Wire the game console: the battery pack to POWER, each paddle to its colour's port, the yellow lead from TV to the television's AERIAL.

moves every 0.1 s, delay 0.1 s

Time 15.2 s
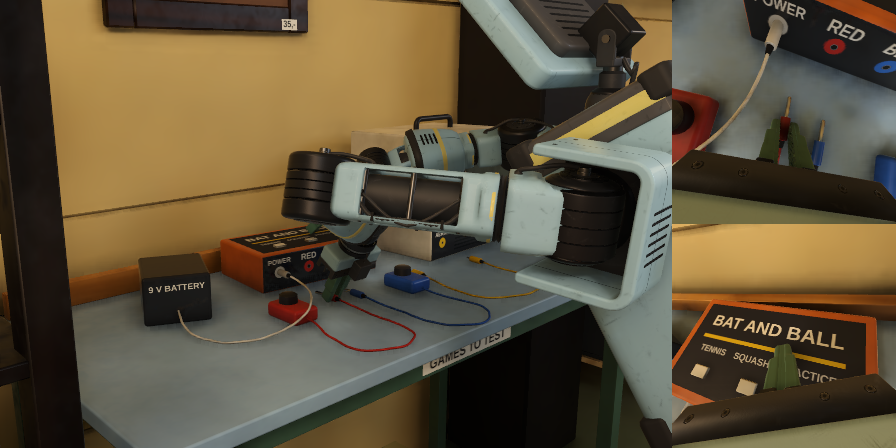C512 R490589632436568535548500588000e601538612 L500608575465586537573500568012e498539486

hold
L499501502
L499495503
L498485509500502500500
L497479516500504500500
L496485525500506500500
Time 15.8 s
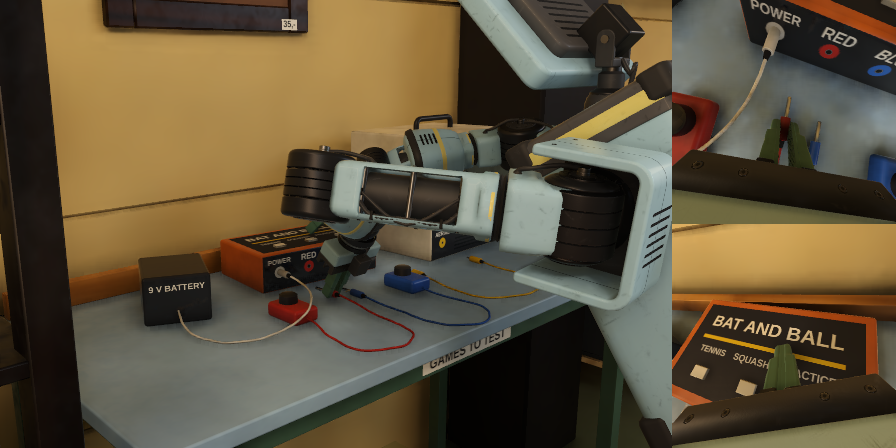C512 R489589632436568535548501588000e601538612 L500603578466586538575500567012e498536487

L495493530500507500500e508496520
L494498524500505500500
L494499515
L496502506
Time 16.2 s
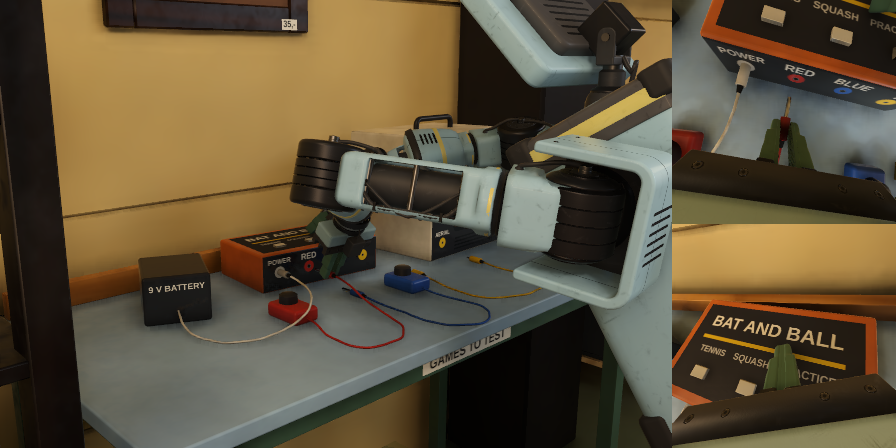C512 R489589632436568535548501588000e601538612 L498600589470586540580500560012e501535494

hold
hold
hold
hold
L495502506500501500500
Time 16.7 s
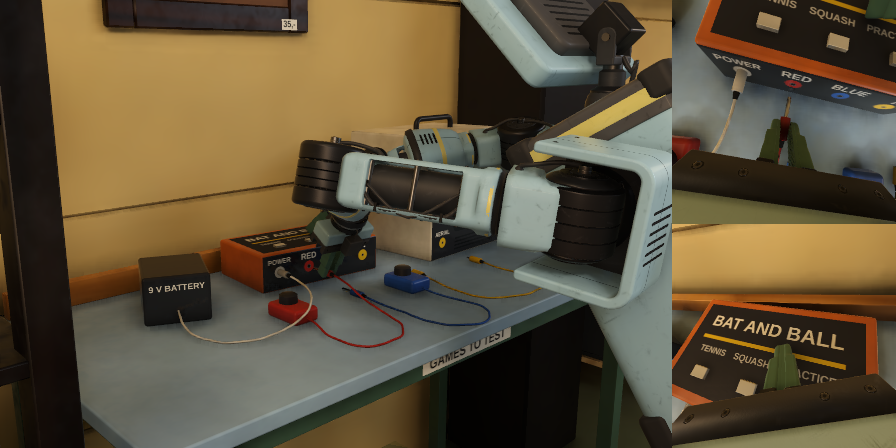C512 R489589632436568535548500588000e601538612 L498600589469586540580500560012e501536494

L492502511
L491502512
L491501512
L491501512
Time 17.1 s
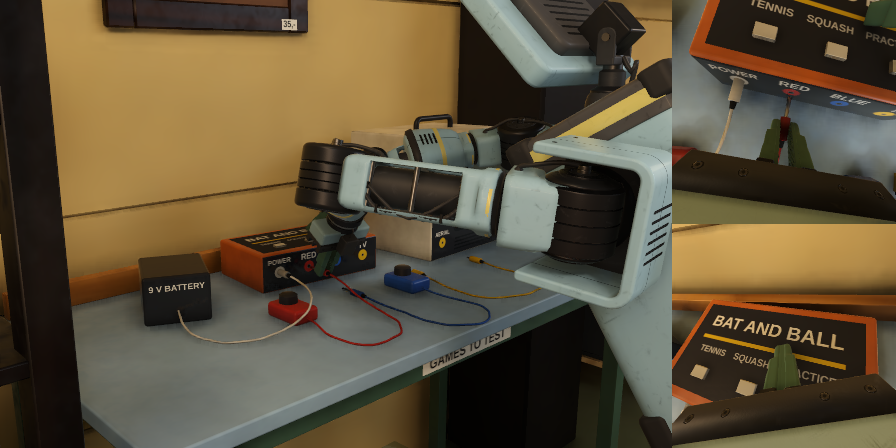C512 R489589632436568535548500588000e601538612 L495600592470586541580500560012e503537497

L490501513
L489501514
L489501514
L489501514
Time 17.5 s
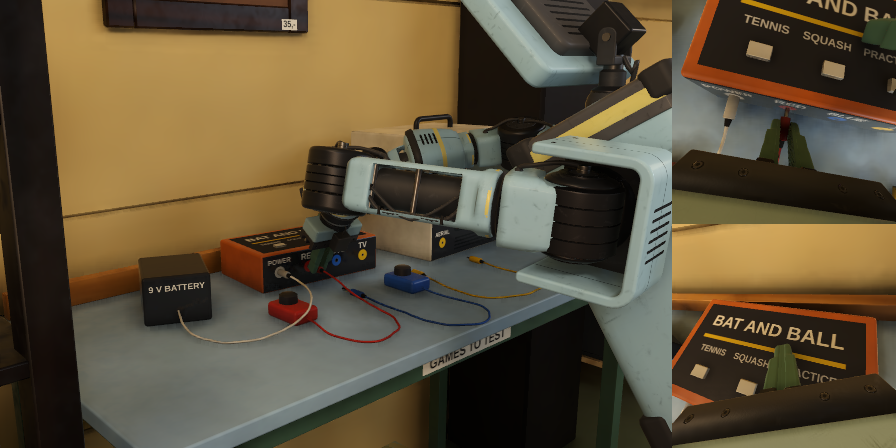C512 R490589632436568535548500588000e601538612 L492600597470587540580500560012e505539501

L488501515
L491500512
L494500508
hold
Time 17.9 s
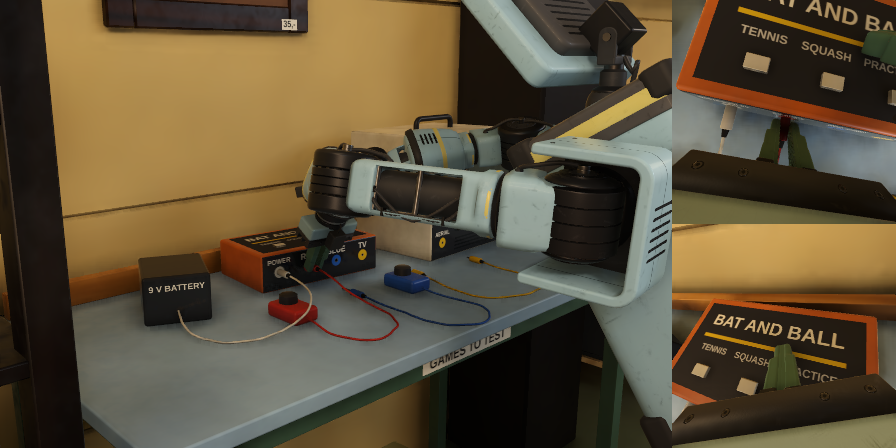C512 R490589632436568535548500588000e601538612 L490600599470587539580500560012e506539503

hold
L495500506
L496501505
L498501503e498497496
L499501501e498496497
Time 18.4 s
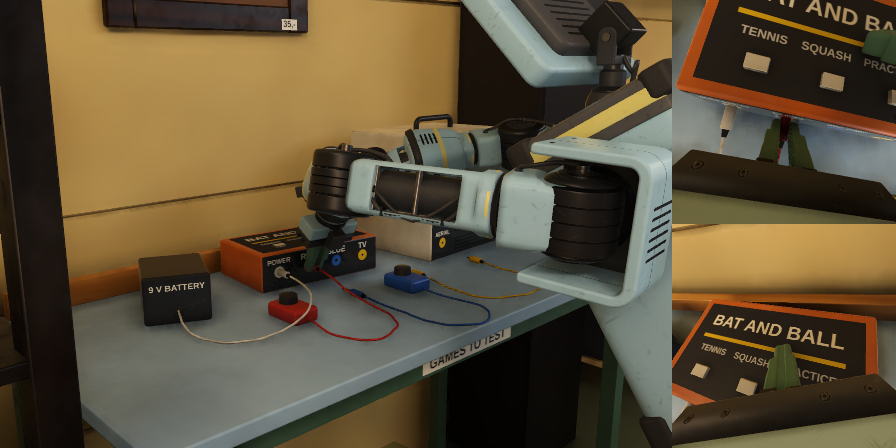C512 R489589632436568535548501588000e601538612 L490600599470587540580500560012e505539502

L500501501
hold
hold
L500501501500500500518
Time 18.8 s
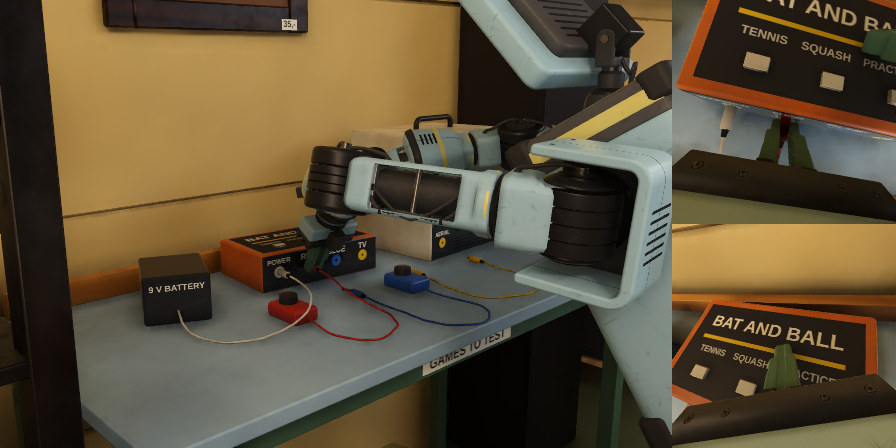C512 R489589632436568535548501588000e601538612 L490600599470586540580500560014e505538502

hold
L499501501
hold
hold
hold
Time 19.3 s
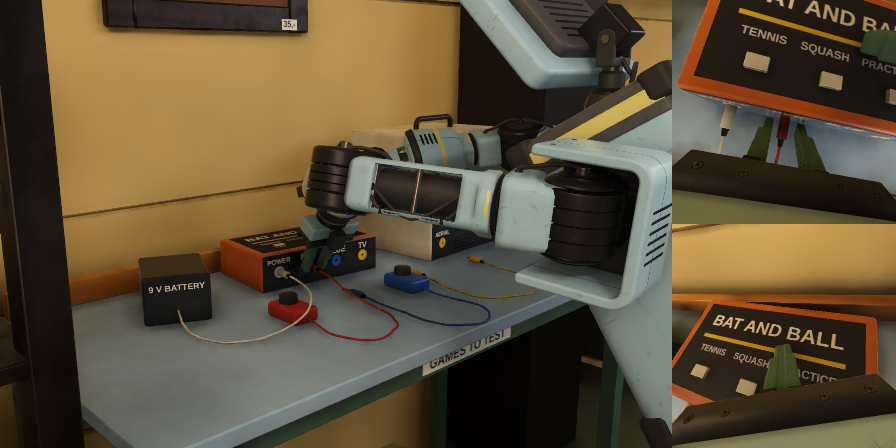C512 R489589632436568535548501588000e601538612 L490600599470586541580500560030e505538502

hold
hold
L499503501
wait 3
R501513500 L500497499
R502505499 L500491497500501500495
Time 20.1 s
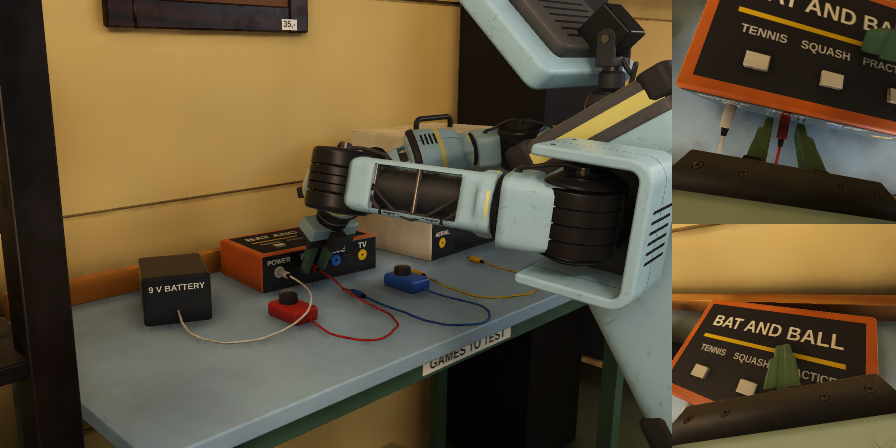C512 R490589632436568535548500588000e601538612 L491600598470586540580500560030e505538501

R503490496 L494481493501502500500
R506476491499502497510 L487473489502504501489
R514476476498504496500 L476470488504508503500e490487476
R523489461497506495514 L465472491505510503492
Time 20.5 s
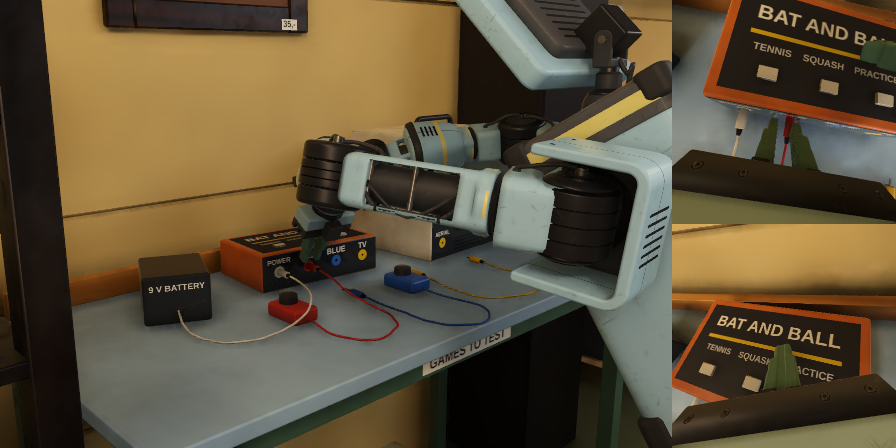C512 R493582627440572535551500586010e602532613 L485589594471584546584500554017e501533494

R527498457497508495500 L459478502506511503500
R527502456496508494508 L461484515507512503492
R527505456496508494500 L471492530507512503500
R526506456496508495504e496487492 L483496541507512503500
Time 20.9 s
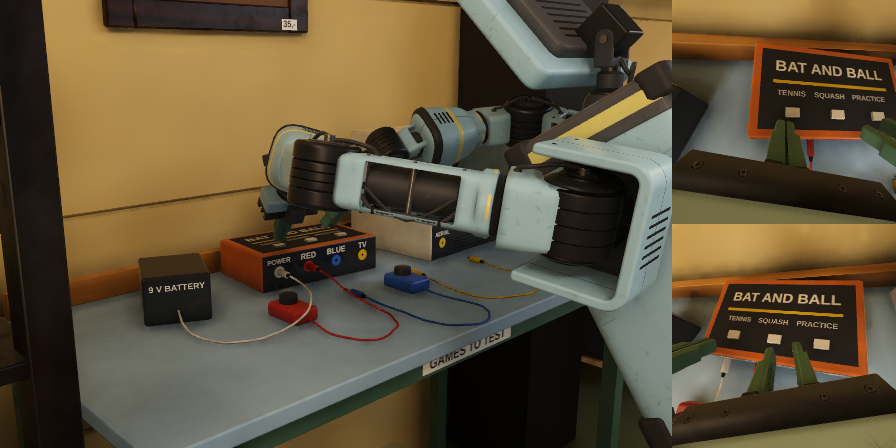C512 R504582607450578537560500580025e604525612 L469581600477578558592499538000e501537495

R526513456496508494500 L500499547506511503500
R525520458495508494500 L512500547506510503500
R523526462495508495500 L515509538505508502500
R519527469496507496500 L511517525504505501500
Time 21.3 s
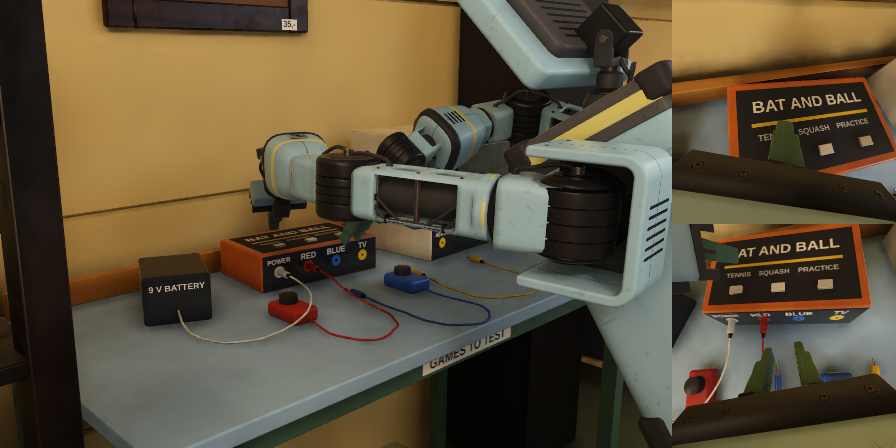C512 R513588591460584537569500573029e600524608 L471581617483573567597499525000e513543512

R513522478497505496500 L506517513
R507515487498503497500 L502513505501501501500
R503508493 L501511501
L501511500
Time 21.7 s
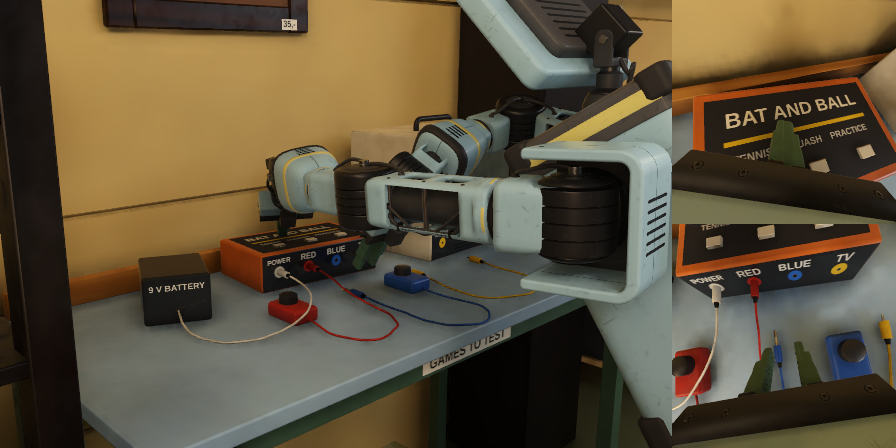C512 R518596582466587537573500568029e597527606 L473588622485570569598500521000e516547515

L501513500
L500518500
L499519499
hold
